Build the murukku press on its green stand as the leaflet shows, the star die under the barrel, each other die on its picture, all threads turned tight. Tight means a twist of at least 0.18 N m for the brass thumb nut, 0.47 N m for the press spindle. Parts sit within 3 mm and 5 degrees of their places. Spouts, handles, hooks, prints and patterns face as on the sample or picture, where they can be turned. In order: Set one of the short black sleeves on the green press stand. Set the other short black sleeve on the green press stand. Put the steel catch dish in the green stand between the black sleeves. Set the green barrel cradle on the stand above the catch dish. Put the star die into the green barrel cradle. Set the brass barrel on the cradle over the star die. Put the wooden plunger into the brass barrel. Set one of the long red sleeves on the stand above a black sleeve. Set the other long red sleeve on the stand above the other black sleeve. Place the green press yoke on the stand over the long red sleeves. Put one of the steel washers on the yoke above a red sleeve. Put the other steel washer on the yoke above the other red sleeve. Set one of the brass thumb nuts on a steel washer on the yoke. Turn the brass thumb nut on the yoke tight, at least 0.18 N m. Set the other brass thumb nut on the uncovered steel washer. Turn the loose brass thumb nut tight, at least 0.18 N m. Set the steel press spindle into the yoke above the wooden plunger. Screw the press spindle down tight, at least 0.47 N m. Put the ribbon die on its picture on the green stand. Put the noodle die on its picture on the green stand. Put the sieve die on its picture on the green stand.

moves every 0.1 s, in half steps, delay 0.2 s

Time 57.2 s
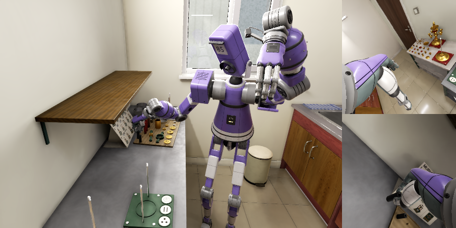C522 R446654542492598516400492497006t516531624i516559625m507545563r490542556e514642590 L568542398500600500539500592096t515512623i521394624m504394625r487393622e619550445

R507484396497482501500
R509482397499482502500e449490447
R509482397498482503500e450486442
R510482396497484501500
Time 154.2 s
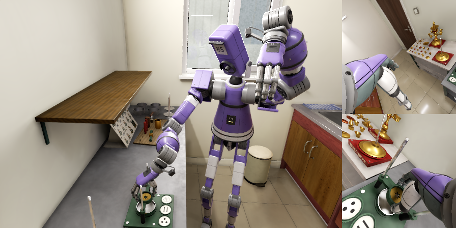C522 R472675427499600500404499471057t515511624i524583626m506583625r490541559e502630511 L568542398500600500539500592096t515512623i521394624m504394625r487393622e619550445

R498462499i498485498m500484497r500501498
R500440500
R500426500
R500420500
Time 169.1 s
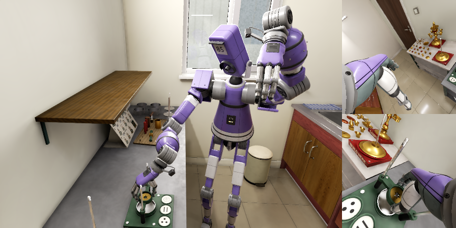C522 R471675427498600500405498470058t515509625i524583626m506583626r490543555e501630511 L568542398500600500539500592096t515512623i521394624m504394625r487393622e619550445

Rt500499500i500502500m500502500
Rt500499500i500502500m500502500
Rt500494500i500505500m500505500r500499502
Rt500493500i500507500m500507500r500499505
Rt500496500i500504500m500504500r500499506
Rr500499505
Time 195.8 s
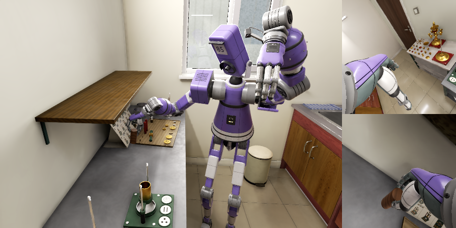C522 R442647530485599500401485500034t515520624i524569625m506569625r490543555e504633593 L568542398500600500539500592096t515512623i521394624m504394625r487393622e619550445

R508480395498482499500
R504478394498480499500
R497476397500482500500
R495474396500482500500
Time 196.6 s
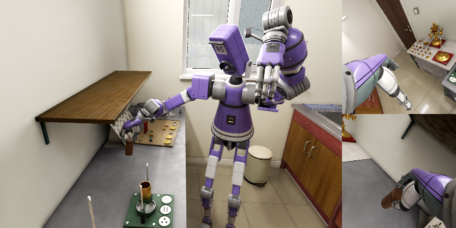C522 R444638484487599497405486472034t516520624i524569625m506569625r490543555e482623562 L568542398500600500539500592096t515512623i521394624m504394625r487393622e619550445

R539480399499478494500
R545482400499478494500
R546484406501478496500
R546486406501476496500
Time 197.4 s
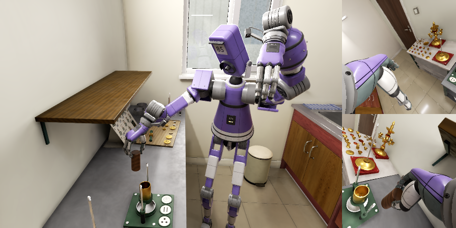C522 R462632444495600497417494444034t516520624i524569625m506569625r490543555e487621523 L568542398500600500539500592096t515512623i521394624m504394625r487393622e619550445

R535500441502486497500
R524506461499492497500
R512504482498496499500
R503502495
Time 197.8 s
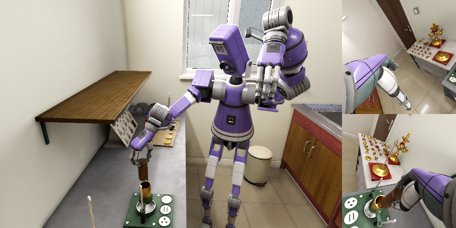C522 R471631429498600499425498434034t516520624i524569625m506569625r490543555e492618512 L568542398500600500539500592096t515512623i521394624m504394625r487393622e619550445

hold
hold
hold
hold
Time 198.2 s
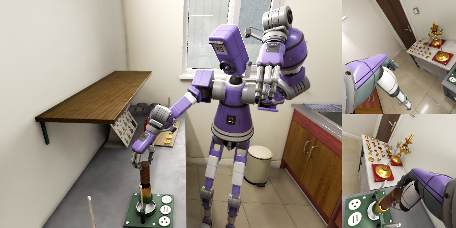C522 R472632427498600499426498433034t516520624i524569625m506569625r490543555e492618511 L568542398500600500539500592096t515512623i521394624m504394625r487393622e619550445

hold
R497500501
hold
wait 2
R500506500
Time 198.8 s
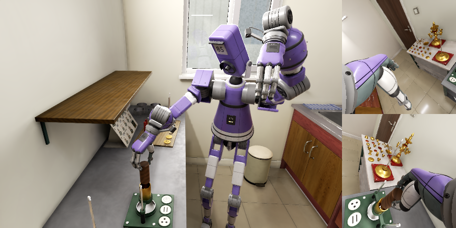C522 R471632427498600499426498433034t516520624i524569625m506569625r490543555e492619511 L568542398500600500539500592096t515512623i521394624m504394625r487393622e619550445

R500516500
R498520499t502529492
R498518499
R498514499
R500512500
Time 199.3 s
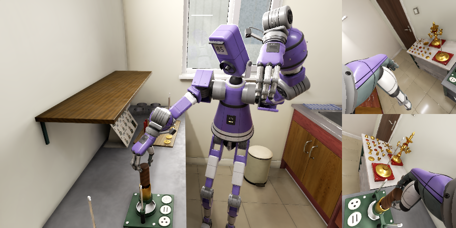C522 R471635427498600499426498433034t515520624i524569625m506569625r490543555e492620512 L568542398500600500539500592096t515512623i521394624m504394625r487393622e619550445

R500510500503500499500
R500508500
R500504500500500500500
hold
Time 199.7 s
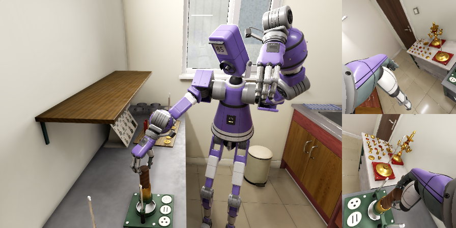C522 R471638427499600500426499433034t515520624i524569625m506569625r490543555e493621512 L568542398500600500539500592096t515512623i521394624m504394625r487393622e619550445

hold
hold
R500516500
R502536501
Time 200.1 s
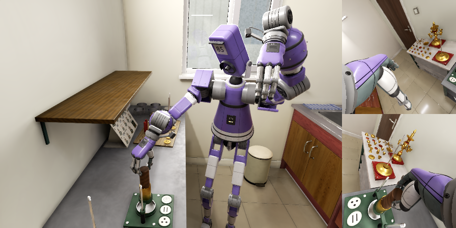C522 R471638427499600499426499433034t515520624i524569625m506569625r490543555e493621513 L568542398500600500539500592096t515512623i521394624m504394625r487393622e619550445

R502552501e502518516
R500556500
R500548500
R502536501
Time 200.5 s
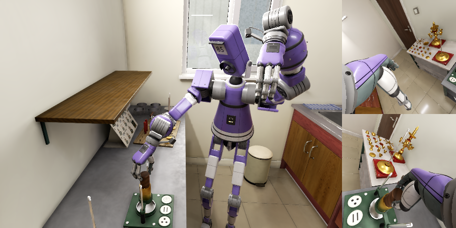C522 R471650427499600500426499433034t515520624i524569625m506569625r490543555e493625515 L568542398500600500539500592096t515512623i521394624m504394625r487393622e619550445

R500522500
R500514500
R500506500
hold
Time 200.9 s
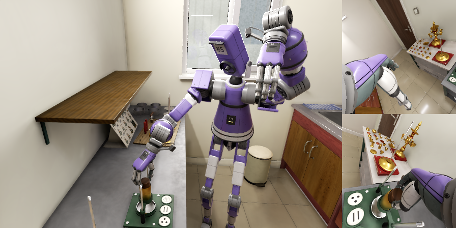C522 R471654427499600499426499433034t515520624i524569625m506569625r490543555e494627517 L568542398500600500539500592096t515512623i521394624m504394625r487393622e619550445

hold
R500498500
Rt501522495i498489497m500489496
Rt500508499i499496499m500496499
Rt500499500i500501500m500501500
Ri500502500
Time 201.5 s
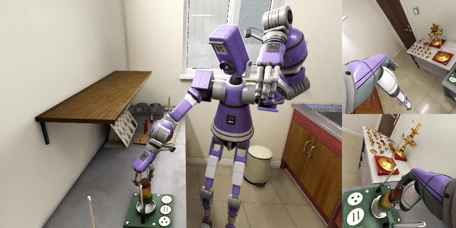C522 R471655427499600499426499433035t515519624i524569625m506569625r490543555e495627517 L568542398500600500539500592096t515512623i521394624m504394625r487393622e619550445

Rt500499500i500502500m500502500
Rt500499500i500502500m500502500
Rt500496500i500505500m500507500r500499502
Rt500495500i500508500m500508500r500499505
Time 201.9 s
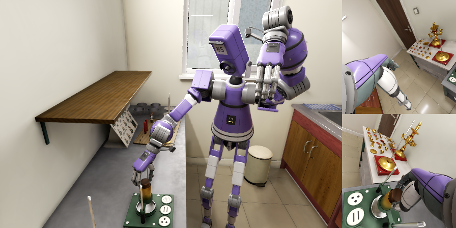C522 R471655427499600499426499433040t515517624i524572625m506572626r490543555e494627517 L568542398500600500539500592096t515512623i521394624m504394625r487393622e619550445

Rt500497500r500497506
Rr500498506
Rr500499505
Rt500501500r500500504
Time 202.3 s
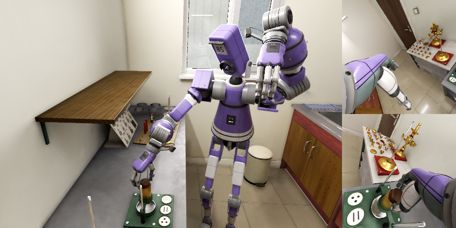C522 R471655427499600499426499433052t515513624i524580625m506580626r490540563e494627517 L568542398500600500539500592096t515512623i521394624m504394625r487393622e619550445

hold
hold
R500486500
R496470502t500503500i500497500m500497500
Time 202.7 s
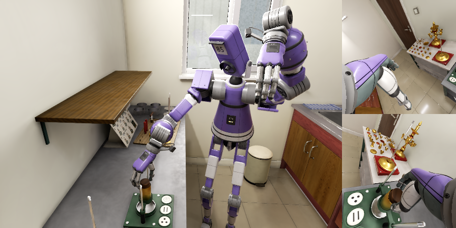C522 R471654427499600500426499433051t515514624i524580625m506580626r490540566e494627517 L568542398500600500539500592096t515512623i521394624m504394625r487393622e619550445

R481454511500504500500t500505500i500495500m500495500
R466446525501510498500t500505500i500495500m500495500
R454442546501516498500t500505500i500496500m500496500
R450448567501518498500t500506499m500496499
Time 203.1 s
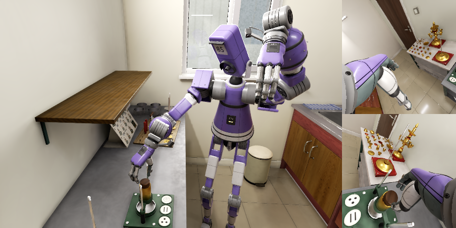C522 R467645430499600500423499436043t515518624i524575625m506575626r490540566e492624517 L568542398500600500539500592096t515512623i521394624m504394625r487393622e619550445

R454464587501520498500t500501500m500499500
R466484597502520497500t500505499i500497500m500497499
R475500601502518497500t500499500i500499500m500501500e474506581
R483510604503518499500e477506591
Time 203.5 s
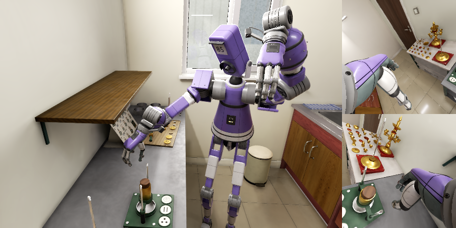C522 R457637450501600500414501449033t515523624i524572625m506571625r490540566e485623528 L568542398500600500539500592096t515512623i521394624m504394625r487393622e619550445

R488514608503518499500i500501500
R489518606502516497500
R490520604502516497500
R489518606503516499500
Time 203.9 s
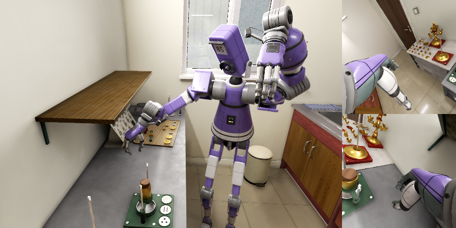C522 R454640474502600501408502461037t515521624i524573625m506573625r490540566e482624549 L568542398500600500539500592096t515512623i521394624m504394625r487393622e619550445

R489514606503516499500
R489512606504518498500
R488512608504518498500
R488514608503518499500
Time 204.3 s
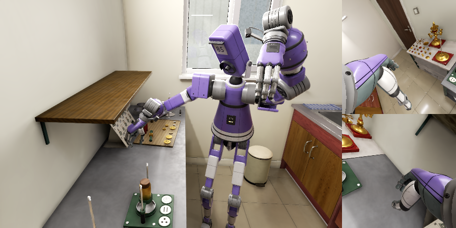C522 R452643497502600502404503473037t515521624i524573625m506573625r490540566e484623570 L568542398500600500539500592096t515512623i521394624m504394625r487393622e619550445

R489514606503518499500
R491516607504520498500
R491518610504520498500
R491516610504518501500
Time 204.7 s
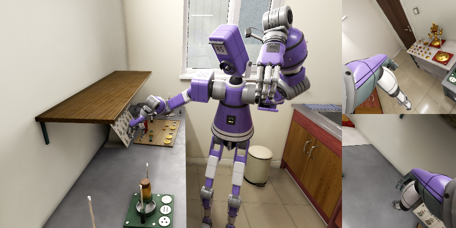C522 R450646518503600503401504484037t515521624i524573625m506573625r490540566e494628586 L568542398500600500539500592096t515512623i521394624m504394625r487393622e619550445

R491514607504518501500
R492514605503518499500
R494514609502518501500
R495510608503518502500
